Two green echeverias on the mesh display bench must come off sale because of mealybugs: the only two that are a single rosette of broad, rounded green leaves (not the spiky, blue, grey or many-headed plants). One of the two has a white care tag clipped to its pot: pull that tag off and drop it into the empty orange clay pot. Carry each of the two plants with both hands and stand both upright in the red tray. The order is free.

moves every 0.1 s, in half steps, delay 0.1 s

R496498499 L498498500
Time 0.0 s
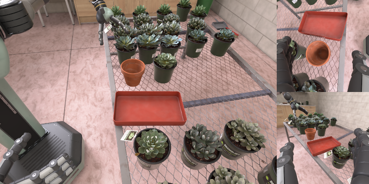C548 R450594289549507587586484452126t500425645i523574647m500574647r477574647e343612239 L473612454543573447410536475126t500576645i523426647m500426647r477426647e371580496

Lt500502499i500498499m500498499r500498499
Lt500510494i500490495m500490495r500490495
Lt500519487i500480489m500480489r500480489
Lt500524482i500478486m500478486r500478486
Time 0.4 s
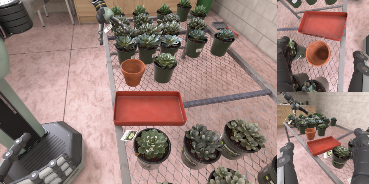C548 R450594288549508587586485452126t500425645i523574647m500574647r477574647e343612239 L473612454543573447410536475126t500580642i523421644m500421644r477420644e371580496

Lt500519484i500481486m500481486r500481486
hold
Li500494495m500494495r500494495
hold
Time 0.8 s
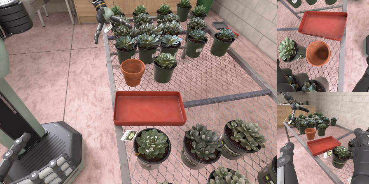C548 R450594288549508587586485452126t500425645i523574647m500574647r477574647e343612239 L473612454543573447410536475126t500599627i523400630m500400630r477400630e371580496

hold
Rt500498499i500503499m500503499r500503499
Rt500490494i500510495m500510495r500510495
Rt500481487i500520489m500520489r500520489
Rt500476482i500524484m500524484r500524484
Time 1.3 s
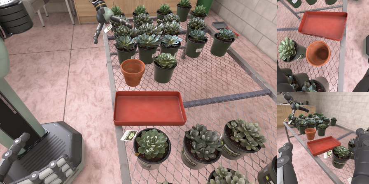C548 R450594288549508587586485452126t500420643i523579644m500579644r477579644e343612239 L473612454543573447410536475126t500601625i523398629m500398629r477398629e371580496

Rt500480484i500519486m500519486r500519486
Ri500511491m500511491r500511491
hold
hold
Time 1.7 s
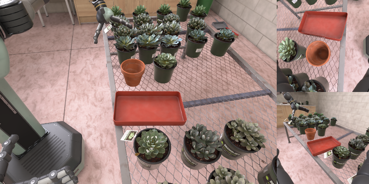C548 R450594288549508587586485452126t500400627i523600630m500600630r477600630e343612239 L473612454543573447410536475126t500601625i523398629m500398629r477398629e371580496

R500498500t500500499i500501500m500501500r500501500 L499496496500502498500t500501500i500501500m500501500r500501500
R506498503500502500500i500500501m500500501r500500501 L503494482498514489500t500497503i500505503m500505503r500505503e498486502
R515498507498506500500t500501501i500498501m500498501r500498501 L510492465497526479500t500493507i500508505m500508505r500508505e500488502
R523498510498508500500t500502502 L519488448497538471500t500490509i500509506m500509506r500509506e516502501
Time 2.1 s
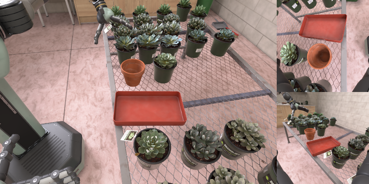C548 R451594289550508586586485451126t500399625i523602629m500602629r477602629e344612239 L474612451543570443410540482126t500601626i523402632m500402632r477402632e371579496

R529498511498508500500t500500501i500499500m500499500r500499500 L525484435494548464500t500488510i500510507m500510507r500510507
R531498511498510502500t500504503i500499501m500499501r500499501 L527484434494550463500t500488509i500511507m500511507r500511507
R531498511498510502500t500500501i500501500m500501500r500501500 L525484433494550463500t500487509i500510506m500510506r500510506
R529496511498510500500t500499500 L524482431492550460500t500488508i500510506m500510506r500510506
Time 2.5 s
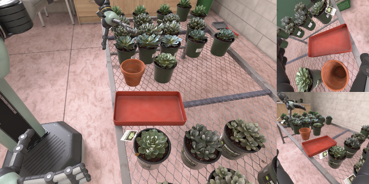C548 R458594292556510582583484446126t500400627i523600630m500600630r477600630e347613241 L480609437536557427423562510126t500589637i523414639m500414639r477414639e377580497

R531496511498510500500t500499499 L528482430490550460500t500488507i500510506m500510506r500510506
R530498513498510502500i500499500m500499500r500499500 L528484432488548460500t500488505i500511505m500511505r500511505
R531498511496510501500 L528484430487546459500t500489503i500511503m500511503r500511503
R528498513496510501500 L529482426483546459500i500510501m500510501r500510501
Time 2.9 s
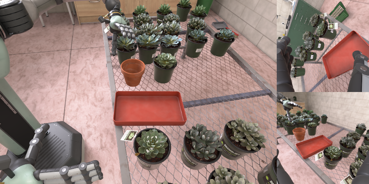C548 R466594294562512578579484440126t500400627i523600631m500600630r477600631e351614243 L486605421520542412454584529126t500575644i523426646m500426646r477426646e391579497

R529498511498510502500 L529482426481544458500t500497500i500510500m500509500r500509500
R530496513498508500500 L529482426481544458500t500499500i500509500m500509500r500509500
R530496513498510500500 L529482426481544458500t500497500i500510500m500510500r500510500
R531498511498510502500 L531482422481544458500t500493500i500510500m500511500r500511500
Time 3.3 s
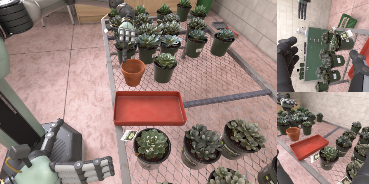C548 R472593296566514574575483436126t500400627i523599630m500599630r477599630e356613245 L492602406501527404488595527115t500570645i523438647m500437646r477437646e410577493

R529498511498510502500 L534482418479542458500t500490500i500511500m500511500r500511500
R531498511498510500500 L535480413477542458500t500489499i500511500m500511500r500511500
R530498513498510500500 L535478413477540458500t500490499i500512500m500511500r500511500
R531496511498510502500 L533478414479540458500t500491499i500512500m500512500r500512500
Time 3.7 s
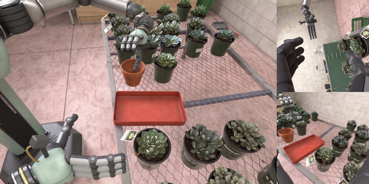C548 R480594299571516568570483431126t500400627i523599630m500599630r477599630e360613248 L499598388475515404526596509093t500561645i523450646m500450646r477450646e434573481

R528496513498510502500 L530478420485538459500t500490500i500512500m500512500r500512500
R526496512498508502500 L524480429496534461500t500490500i500505500m500510500r500510500
R523498510498508500500 L517480444509528461500t500489500i500505500m500505500r500505500
R519496509498508500500 L513480456514522464500t500489500i500504500m500503500r500503500
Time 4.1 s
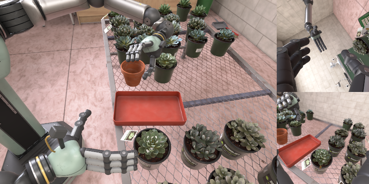C548 R489593302576518563565482426126t500400627i523599630m500599630r477599630e365612251 L506594369451519415556582486067t500549645i523463647m500465647r477465646e454566460

R517496509498506500500 L510482463518518466500t500489500m500502500r500502500
R513496506498504500500 L508488477514512476500t500490500
L502494490508506489500t500491499i500506499m500506499r500506499
L498500498t500499500i500501500m500501500r500501500
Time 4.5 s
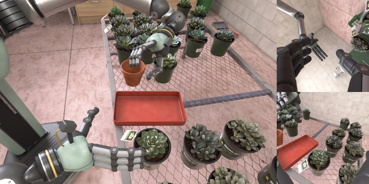C548 R492593303578519559562481424126t500400627i523599630m500599630r477599630e368612253 L509591362447538424570570486053t500538645i523467647m500467647r477467647e460551446

Lt500498500
L496498499
hold
R496498499 Lm500499500r500499500
R494498499 L492496499
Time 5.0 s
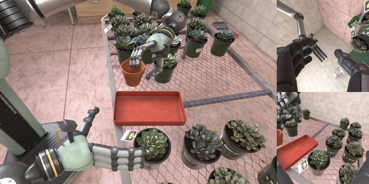C548 R492593303578519559562481424126t500400627i523599630m500599630r477599630e369612253 L509592362447539425570570486049t500535645i523468646m500468646r477468646e460550445

hold
R494496497
hold
hold
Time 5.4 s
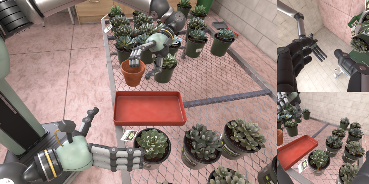C548 R492593303578519559562481424126t500400627i523599630m500599630r477599630e368612253 L508591362447539425570570486049t500535645i523468646m500468646r477468646e460550445

hold
R498502502 L496500499
R498510502e502506498 L496508499e502516498
R496520499e502518498 L496520499e502528498
R496528497e502530500 L496528501e503536496
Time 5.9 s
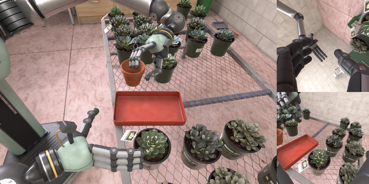C548 R492595303578519559562481424126t500400627i523599630m500599630r477599630e368613252 L508593362447539425570570486049t500535645i523468646m500468646r477468646e460551445

R498536500e502538500 L496536499e503542494
R498544500e502542502 L496542499e503548494
R496552499e500546502 L496550499e505550495
R496548499e500544502 L496546499e505548495
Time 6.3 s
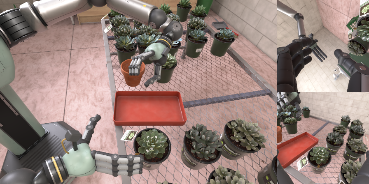C548 R492604303578519559562481424126t500400627i523599630m500599630r477599630e368621252 L508603362447539425570570486049t500535645i523468646m500468646r477467646e460559446

R498536500e504538503 L498538500e503544494
R496536499e504538503 L496538499e503544494
R496536499e504538501 L496536499e503542494
R498536500e504538501 L496536499e503542494
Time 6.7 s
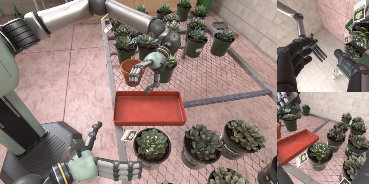C548 R492614303578519559562481424126t500400627i523599630m500599630r477599630e368630252 L508612362447539425570570486049t500535645i523468646m500468646r477467646e460569446

R498538500e504538501 L498538500e503544494
R496538499e502540500 L498538500e503544494
R496538497e502540502 L496536499e503542494
R496538499e504538503 L496536499e503542494
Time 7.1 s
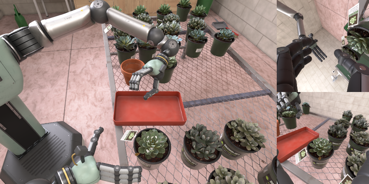C548 R492622303578519559562481424126t500400627i523599630m500599630r477599630e368639252 L508620362447539425570570486049t500535645i523468646m500468646r477467646e460578446

R498534500e504536501 L496534499e503540494
R498536500e504538501 L496538501e503542494
R498538500e502540500 L496538499e503544494
R498538500e502540500 L498538500e503544494
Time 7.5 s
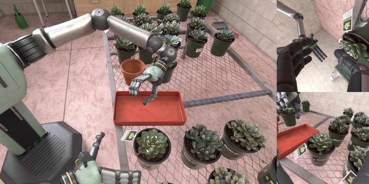C548 R492632303578519559562481424126t500400627i523599630m500599630r477599630e368648252 L508630362447539425570570486049t500535645i523468646m500468646r477467646e460587446

R498536500e502538500 L498536500e503542494
R496538499e502540502 L496538499e503542494
R496538499e502540502 L496536499e503542496
R498536500e502538500 L498534500e503542496
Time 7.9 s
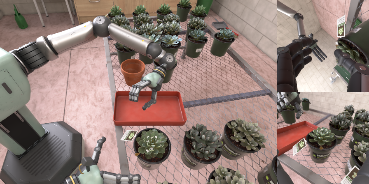C548 R492641303578519559562481424126t500400627i523599630m500599630r477599630e368657252 L508639362447539425570570486049t500535645i523468646m500468646r477467646e460596446

R498536500e502536500 L498536502e503542494
R498538500e502538500 L496538501e503542494
R498534500e504538501 L496534499e503542494
R496526499e506534499 L498524498e501538496
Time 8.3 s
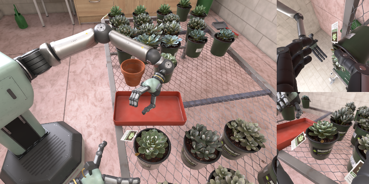C548 R492650303578519559562481424126t500400627i523599630m500599630r477599630e368666252 L508648362447539425570570486049t500535645i523468646m500468646r477468646e460604446

R496516499e504522501 L498514500e501528496
R498504500 L496504501e503512496
Le503504494
hold
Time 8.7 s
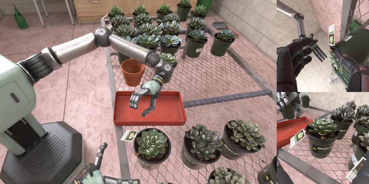C548 R492652303578519559562481424126t500400627i523599630m500599630r477599630e368671252 L508651362447539425570570486049t500535645i523468646m500468646r477467646e460610446

hold
R477492506 L496512489
R459488515 L491524478
R472502524 L487534469
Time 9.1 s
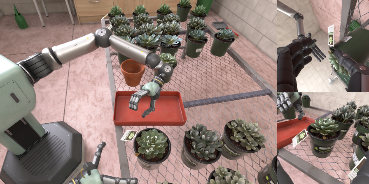C548 R490652304578519559562481424126t500400627i523599630m500599630r477599630e367672252 L508652361447539425570570486049t500535645i523468646m500467646r477467646e460610445

R499522530500500500500 L486542465
R531542532 L488542465
R554552527 L486538465
R566554519 L485530469498500498500
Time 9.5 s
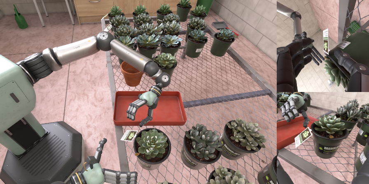C548 R492658310578519559562481424126t500400627i523599630m500599630r477599630e367675254 L505662353447539425570570486049t500535645i523468646m500467646r477467646e462614443

R569552513 L485522471
R562552516 L484516477
R554550519 L483510479
R545546524 L483508481
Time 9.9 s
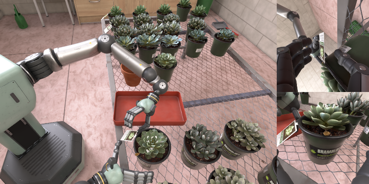C548 R507670314578519559562481424126t500399626i523599630m500599630r477599630e376675263 L502667347447538425571569486049t500535645i523468646m500467646r477467646e463617442

R538538527500502500500 L485508481
R532526526 L485508481
R528516525 L483508481
R521508520 L487506484
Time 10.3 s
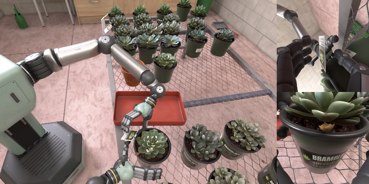C548 R515678319578519559562481424126t500399626i523599630m500599630r477599630e383673271 L500669344447538425571569486049t500535645i523468646m500467646r477467646e463618441

R516504513 L490504488
R509500508 L493502493
hold
hold
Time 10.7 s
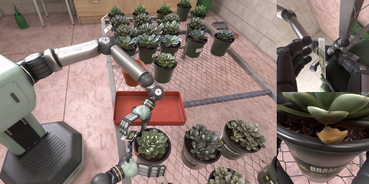C548 R519679322579519559562481424126t500399626i523599630m500599630r477599630e387671275 L498670341447538424571569486049t500535645i523468646m500467646r477467646e464618441

Rt500501501i500498501m500498501r500498501 Lt500498500i500502500m500502500r500502500
Rt500505504i500494503m500494503r500494503 Lt500495500i500505500m500505500r500505500
Rt500508507i500491505m500491505r500491505
Rt500511509i500490507m500490507r500490507 Lt500495500i500505500m500505500r500505500
Rt500510509i500489508m500489508r500489508 Lt500495500i500505500m500505500r500505500
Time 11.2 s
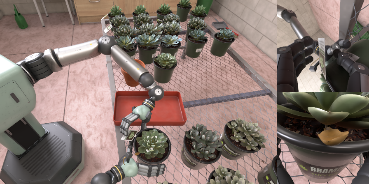C548 R519679322579519559562481424126t500404630i523592635m500592635r477592635e387671275 L498670341447538424571569486042t500531645i523472646m500472646r477472646e464618441

Rt500511508i500488508m500488508r500488508 Lt500495500i500505500m500505500r500505500
Rt500511508m500488508r500488508 Lt500495500i500505500m500505500r500505500
Rt500512507i500501499m500488506r500488506 Lt500495500i500505500m500505500r500505500
Rt500512506m500488504r500488504 Lt500495500i500505500m500505500r500505500
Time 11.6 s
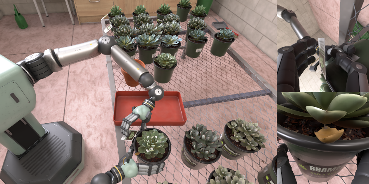C548 R519679322579519559561482423126t500416640i523583641m500579644r477579644e387672275 L498670341447538424571569486031t500526645i523478646m500477646r477477646e464618441

Rt500512504m500488502r500488502 Lt500495500i500505500m500505500r500505500
Rm500502499r500490500 Lt500495500i500505500m500505500r500505500
R496496501t500501500m500503500r500490500 Lt500495500i500505500m500505500r500505500
Rt500499500i500496502m500491503r500498501 Lt500495500i500505500m500505500r500505500
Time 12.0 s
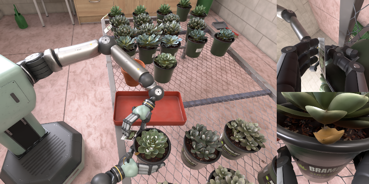C548 R519679322579519559562482423126t500425644i523586639m500576645r477568646e387671275 L498670341447538424571569486019t500520645i523483647m500483647r477483646e464618441

Rt500513505i500489505m500482505r500490504 Lt500495500i500505500m500505500r500505500
Rt500529507i500483507m500477505r500483504 Lt500495500i500505500m500505500r500505500
Rt500535507i500485506r500481503 Lt500495500i500501500m500505500r500505500
Rt500539507i500483507m500474503r500478502 Lt500495500i500499500m500501500r500505500
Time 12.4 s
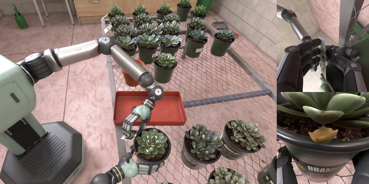C548 R519679322579519559562482423126t500425644i523580642m500572646r477565647e387671275 L498670341447538424571569486009t500515645i523488647m500488647r477488647e463618441

Ri500484507r500477502 Lt500495500m500499500r500501500
Lt500495500
Rt500539507i500485506 Lt500495500
R497496504498500500500 Lt500498499i500502499m500502499r500503499
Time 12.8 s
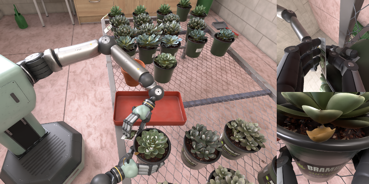C548 R519679322579519559562482423126t500425645i523579643m500571645r477565647e387671275 L498670341447538424571569486004t500509645i523487647m500488647r477489647e463618441

Lt500489494i500507497m500508497r500508497
Lt500480488i500513495m500513495r500514494
Lt500474482i500516493m500517493r500518492
Lm500516493
Ri500486506 Lt500475483r500517492
Li500514494
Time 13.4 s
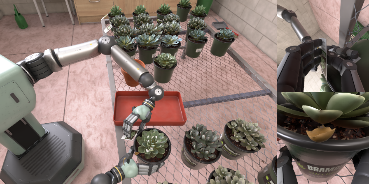C548 R519679322579519559561482423126t500426645i523580643m500571645r477565647e387671275 L498670341447538424570569485000t500505643i523491645m500491646r477492646e464618441

R495498503 L498498500
R495502503 L496494501
R495506503 L493488503
R495510503i500487505m500473504r500476502 L491482503
R498514502 L491478503
